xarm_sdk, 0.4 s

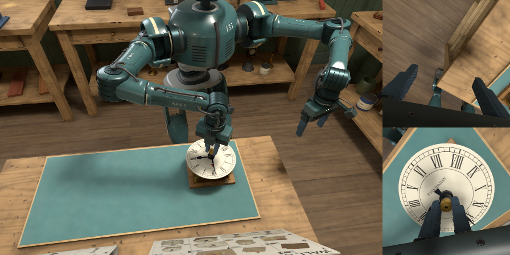R 445 -146 943, -1 0 -100, 73 68 -1, 19. L 520 197 994, 0 0 -100, 9 -100 0, 90. Base. Camera 916 -423 1632, -63 27 -73, 38 93 1
right.set_servo_cartesian([444.9, -145.6, 943.1, -179.7, -0.2, 132.9])
right.set_gripper_position(143)
left.set_servo_cartesian([520.1, 197.2, 993.9, -179.9, -0.2, 5.1])
left.set_gripper_position(696)
base.move(0.0, 0.0, 0.0)

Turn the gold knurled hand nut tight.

right.set_servo_cartesian([444.8, -146.4, 943.1, -179.8, 0.2, 88.0])
right.set_gripper_position(102)
left.set_servo_cartesian([520.0, 197.0, 994.2, -180.0, -0.2, 5.1])
base.move(0.0, -0.1, 0.0)
